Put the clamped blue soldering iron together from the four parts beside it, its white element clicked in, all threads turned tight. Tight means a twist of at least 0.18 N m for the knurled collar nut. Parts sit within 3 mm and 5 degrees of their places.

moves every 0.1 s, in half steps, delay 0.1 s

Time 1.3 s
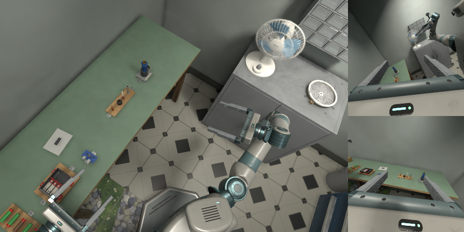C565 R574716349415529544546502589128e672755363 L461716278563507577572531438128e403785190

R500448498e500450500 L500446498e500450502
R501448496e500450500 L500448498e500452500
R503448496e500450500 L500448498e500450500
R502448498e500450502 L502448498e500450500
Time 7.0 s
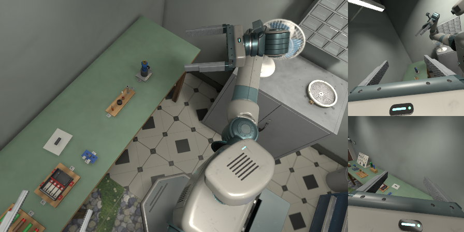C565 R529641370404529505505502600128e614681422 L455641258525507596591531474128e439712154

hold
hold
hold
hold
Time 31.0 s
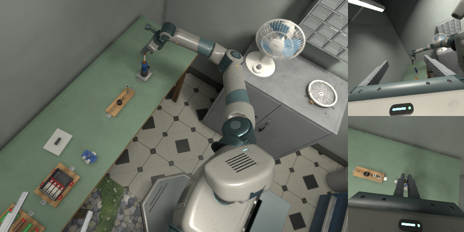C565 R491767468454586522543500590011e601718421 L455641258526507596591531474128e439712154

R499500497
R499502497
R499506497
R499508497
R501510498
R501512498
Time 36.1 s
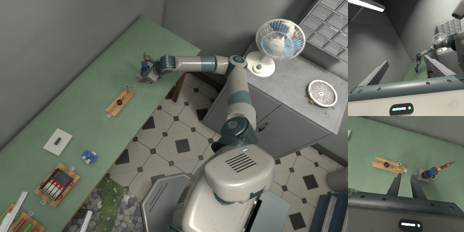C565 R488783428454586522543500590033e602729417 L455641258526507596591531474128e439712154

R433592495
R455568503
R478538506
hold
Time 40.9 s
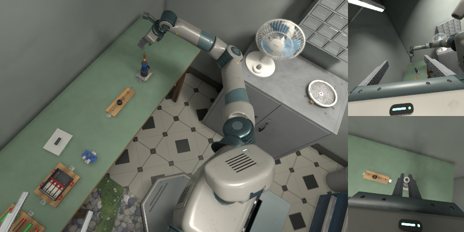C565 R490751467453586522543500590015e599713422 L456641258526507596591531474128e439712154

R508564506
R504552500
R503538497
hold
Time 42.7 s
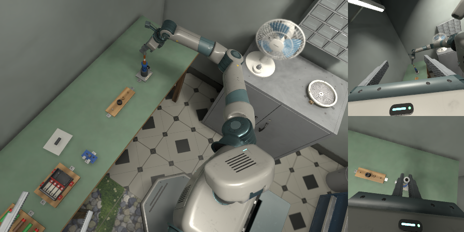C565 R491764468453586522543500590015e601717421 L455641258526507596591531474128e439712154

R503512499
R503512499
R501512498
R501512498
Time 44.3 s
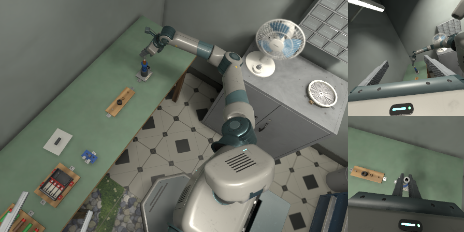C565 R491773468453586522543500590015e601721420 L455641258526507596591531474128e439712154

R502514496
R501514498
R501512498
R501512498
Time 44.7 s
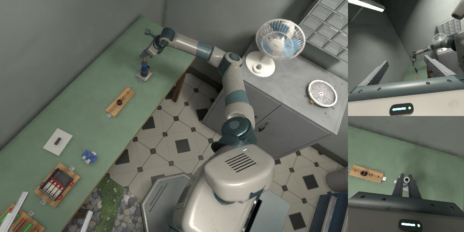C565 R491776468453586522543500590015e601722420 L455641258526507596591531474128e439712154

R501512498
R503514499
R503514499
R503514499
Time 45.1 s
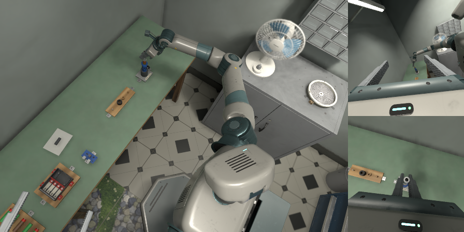C565 R491778468453586522543500590015e601722420 L455641258526507596591531474128e439712154

R501514498
R501512498
R501512498
R501512498
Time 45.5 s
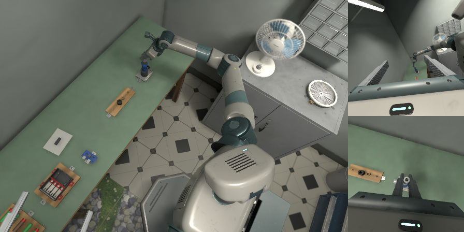C565 R491780468453586522543500590015e601723419 L455641258526507596591531474128e439712154

R501512498
R503512499
R503510499
hold
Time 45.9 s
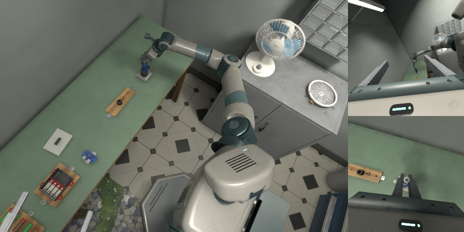C565 R491782468453586522543500590015e601724419 L456641258526507596591531474128e439712154

hold
hold
hold
R502498501
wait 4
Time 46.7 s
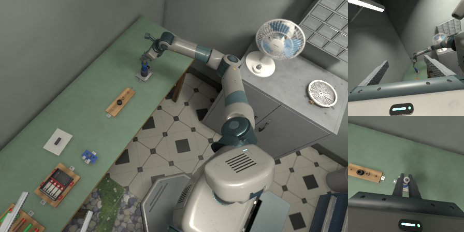C565 R491782468453586522543500590015e600724419 L455641258526507596591531474128e439712154

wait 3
R503498499500500500532
hold
hold
R501498498
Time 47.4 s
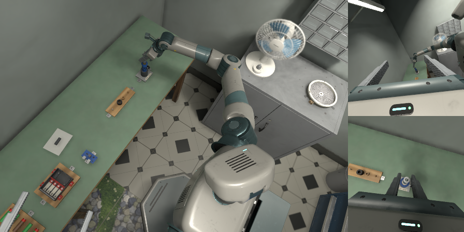C565 R491783468453586522543500590047e601724419 L455641258526507596591531474128e439712154

R504496495
R513494490
R531488483
R556476472
R578462459
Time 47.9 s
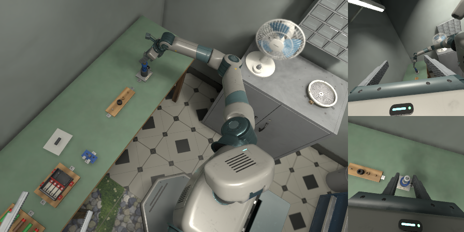C565 R493782467453586522543500590047e605722419 L455641258526507596591531474128e439712154

R589452449
R582450440
R551458426499498497500
R511472409500492496500
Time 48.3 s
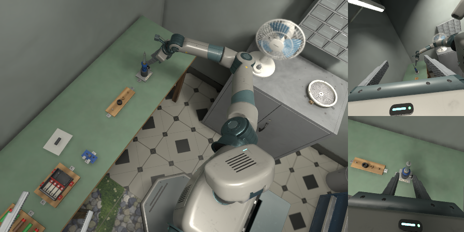C565 R506775459453585523543500590047e620713418 L456641258526507596591532474128e439712154

R461494392499478487500
R423510380501462478500
R398528378500448470500
R387538384501438463500
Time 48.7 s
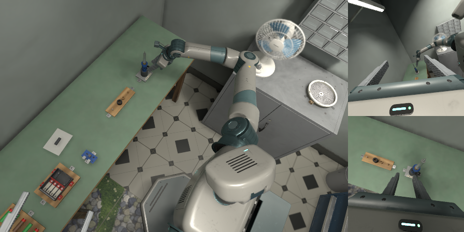C565 R500774443457589517532497595047e610719419 L456641258526507596591531474128e439712154

R385548392501432461500
R388554402502430460500
R391564408502430460500
R393574415502430460500
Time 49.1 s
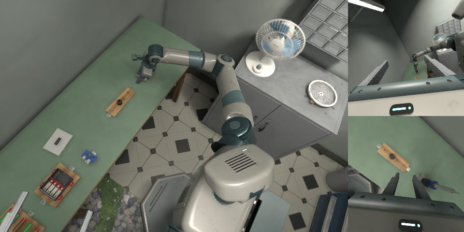C565 R482782426473596505495493600047e582728418 L455641258526507596591531474128e439712154

R397592421503432462500
R404606429502436464500
R422618443504448471500
R442618458502462479500
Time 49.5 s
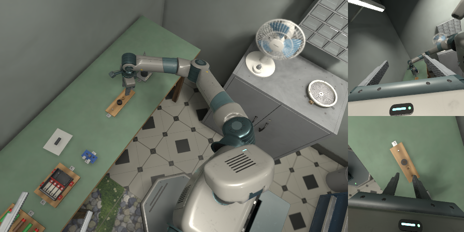C565 R466797414493600499459498591047e554733411 L455641257526507596591531474128e439712154

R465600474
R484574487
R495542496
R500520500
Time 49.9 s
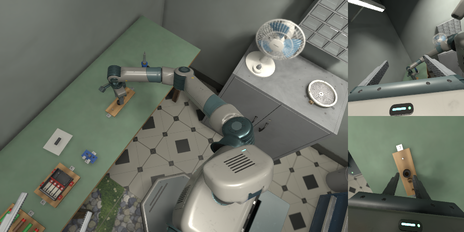C565 R460812410500600500448500585047e545737405 L455641257526507596591531474128e439712154

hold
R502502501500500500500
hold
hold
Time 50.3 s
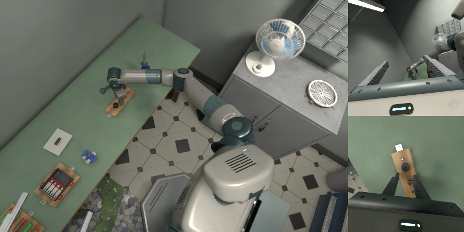C565 R460814410500600500448500585047e545737404 L455641257526507596591531474128e439712154

R498492495
R490486487
R478488475500498500500
R468496467
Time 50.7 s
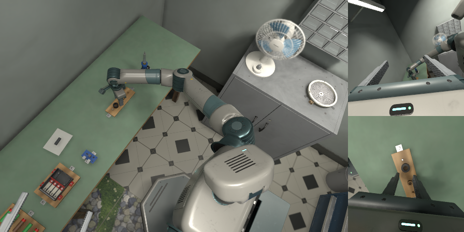C565 R459813409500600500448500585047e543737404 L455641257526507596591531474128e439712154

R471518470
R482536481
R494542493
R501538498
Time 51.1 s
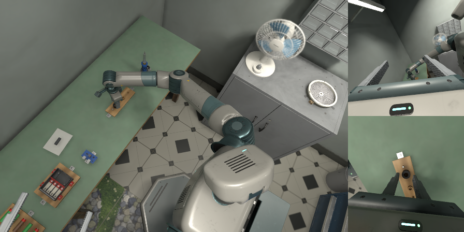C565 R454817404501600500447500585047e539739400 L455641257526507596591531474128e439712154

R504524502
hold
hold
R503500499
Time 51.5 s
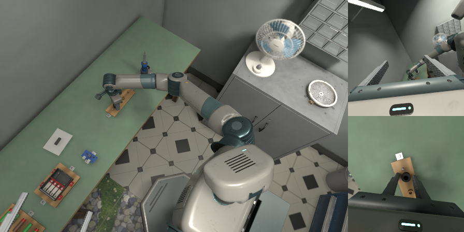C565 R454820405500600500447500585047e539740399 L455641257526507596591531474128e439712154

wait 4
R504500502
hold
hold
R504498502500500500460
R504498502500500500460
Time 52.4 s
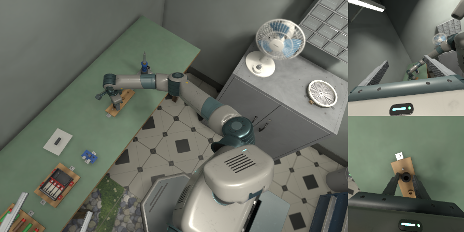C565 R455821405500600500447500585046e539740399 L455641257526507596591531474128e439712154

R502498501500500500460
R502498501499500502490
R503498499499500502490
R503498499500500500490
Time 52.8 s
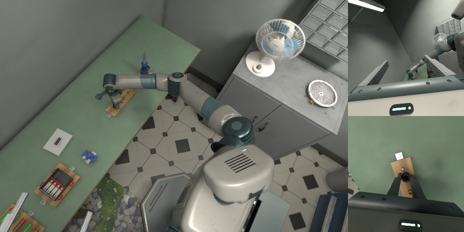C565 R455821405500600500447500585031e539740400 L455641257526507596591531474128e439712154

R503490499
R502476501
R507450505
R512418514
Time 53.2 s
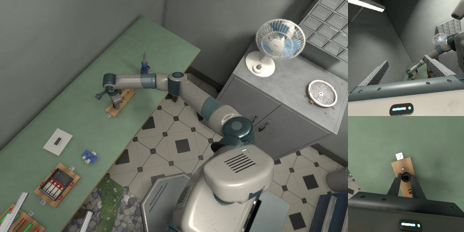C565 R455818405500600500447500585031e539739400 L455641257526507596591531474128e439712154

R522388529499498502500
R534366547499492502500
R547358564500486500500
R554356577500476500500
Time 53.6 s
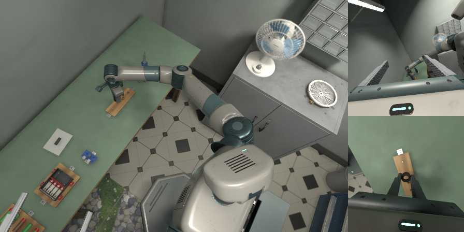C565 R459800411499600500444499583031e545730408 L455641257526507596591531474128e439712154

R561362587499468497500
R567368594499462497500
R570374600498460499500
R574378606500458500500
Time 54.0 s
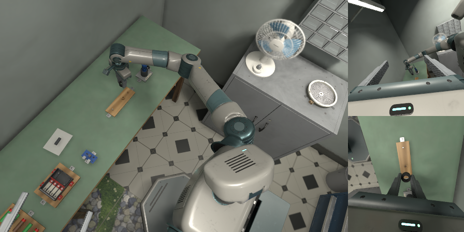C565 R468779425500600500430500571031e553718415 L455641257526507596591531474128e439712154

R578386612500456500500
R581392615500456500500
R584402619501458498500
R586412624503462499500
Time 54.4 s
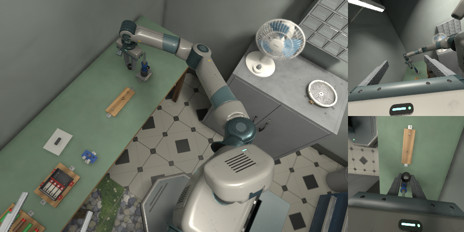C565 R480762443500600500415500553031e561708421 L455641258526507596591531474128e439712154

R585434621503468499500
R578464612502478501500
R565498591500486500500
R547534564
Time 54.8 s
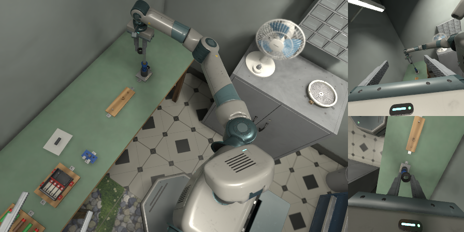C565 R492754461500600500408500540031e567701423 L455641258526507596591531474128e439712154

R529554539
R514562517
R507556505
R504548500
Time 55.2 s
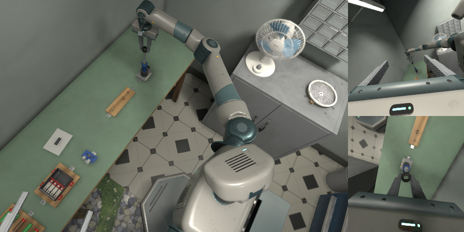C565 R495763466500600500408500539031e568704423 L455641258526507596591531474128e439712154

R503536499
hold
hold
hold
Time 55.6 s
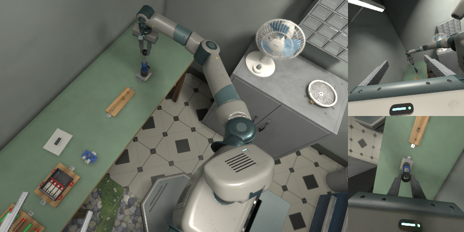C565 R495768466500600500408500539031e568707422 L455641258526507596591531474128e439712154

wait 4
R501498498
hold
hold
R501498498502492501500
R498500499502478501500
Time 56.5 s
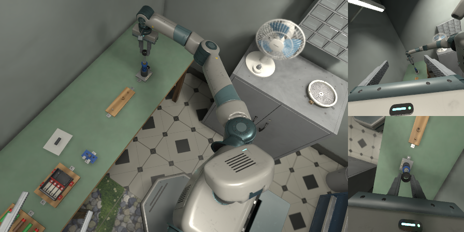C565 R495768466500600500408500539031e568707422 L455641258526507596591531474128e439712154

R500504500500464500500
R500508500500454500500
R500510500500450500500
R501512498500450500500
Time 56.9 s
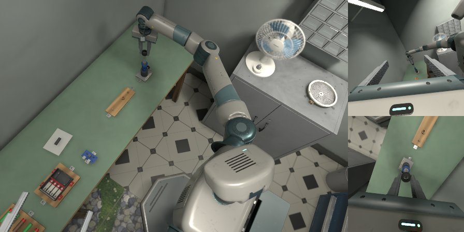C565 R494769466500600500402500518031e568707422 L455641258526507596591531474128e439712154

R503512499500450500500
R503510499500450500500
R503508499500450500500
R501506498500450500500
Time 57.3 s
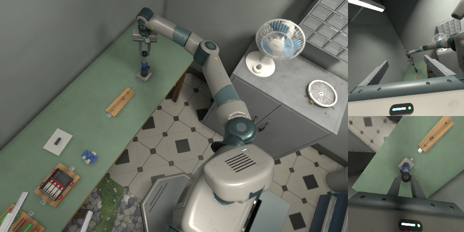C565 R494771466500600500400500491031e568707422 L455641258526507596591531474128e439712154

R501506498500450500500
R502508496500450500500
R503510497500450500500
R503510499500452500500
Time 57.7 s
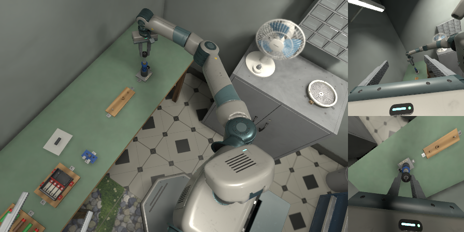C565 R494772466500600500407500464031e568707422 L455641258526507596591531474128e439712154

R503510499500458500500
R503512499500472500500
R501514498
R501514498502494501500
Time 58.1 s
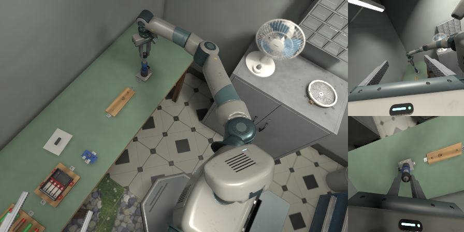C565 R494774466500600500415500448031e568708422 L455641258526507596591531474128e439712154

R503498499500500500500
R503498499500500500500
hold
hold
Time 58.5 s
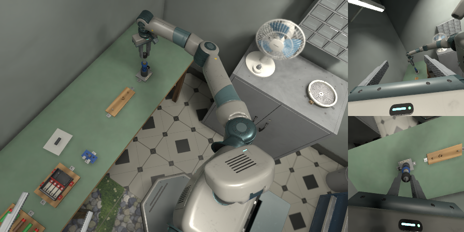C565 R494774466500600501415500447031e568708422 L455641258526507596591531474128e439712154

hold
hold
hold
R500498500500508500500
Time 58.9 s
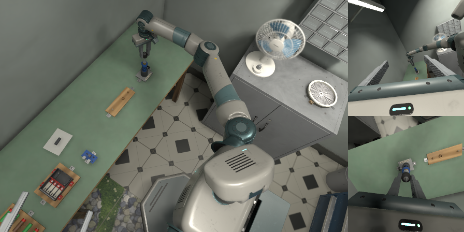C565 R494774466500600501415500447031e568708422 L455641258526507596591531474128e439712154

R499500502500524500500
R497502501500538500500
R498504499500546500500
R500504496500548500500
